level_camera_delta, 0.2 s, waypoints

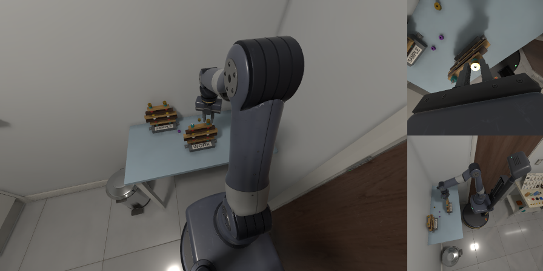R 23 526 497, 0 100 0, 98 0 -20, 24. Base. Head -14 53. Camera 719, 0 79 61, 100 0 0

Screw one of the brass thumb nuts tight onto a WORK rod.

R501500499500513500490 B500500500
